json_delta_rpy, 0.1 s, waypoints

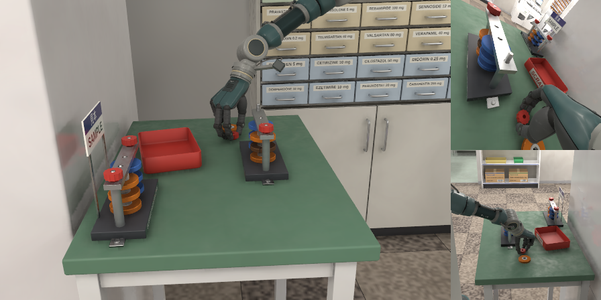R 572 -167 18, -1 0 -100, 58 81 -1, 27, tips 15 24 125, 24 65 125, 6 66 125, -10 43 56, -22 42 51. Camera 452 920 406, 12 -92 -37, -99 -12 -3

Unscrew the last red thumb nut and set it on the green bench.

{"arm": {"position": {"x": -3.6, "y": 8.2, "z": 49.4}, "rotation": {"roll": -0.2, "pitch": -0.3, "yaw": 0.0}, "grip": 0.43, "thumb": {"thumb_x": 0.0, "thumb_y": -5.0, "thumb_z": 0.0}, "index": {"index_x": 0.0, "index_y": 9.3, "index_z": 0.0}, "middle": {"middle_x": 0.0, "middle_y": 8.2, "middle_z": 0.0}, "ring": {"ring_x": 0.1, "ring_y": -2.7, "ring_z": 8.0}, "little": {"little_x": 0.9, "little_y": -2.3, "little_z": 6.7}}}
